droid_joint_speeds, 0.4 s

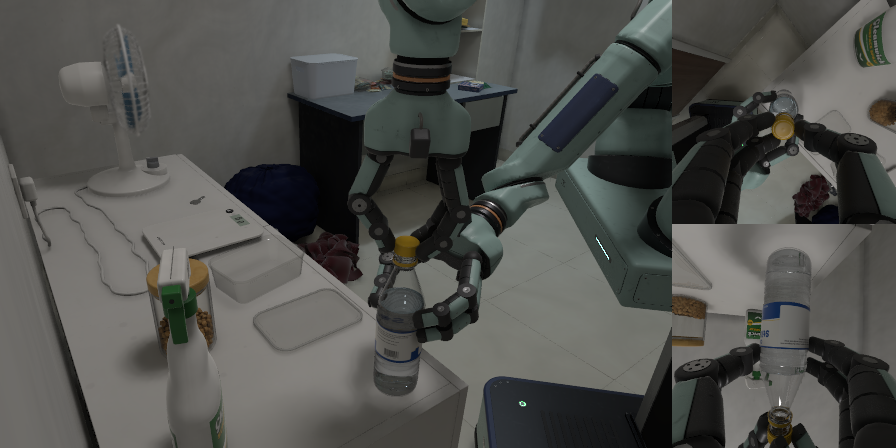R joints -80 78 -37 101 7 -53 -44, 516 426 124, 54 77 -34, -82 58 0, 52, tips 0 -38 176, 15 37 177, -15 36 177. L joints -12 17 -33 101 -30 68 155, 520 429 229, 0 0 -100, 99 13 0, 19, tips 0 24 176, 15 -20 178, -15 -15 177. Torso joints 518. Camera 511 961 510, 16 -88 -45, -98 -18 1

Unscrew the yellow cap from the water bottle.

[0.00, 0.00, 0.00, 0.00, 0.00, 0.00, 0.00, 0.74, 0.000, -0.064, 0.021, 0.000, 0.047, 0.014, 0.000, 0.048, 0.015, -0.05, -0.04, 0.01, -0.09, -0.08, 0.18, -0.11, 0.98, 0.000, 0.000, 0.000, 0.000, 0.000, 0.000, 0.000, 0.000, 0.000, 0.000]
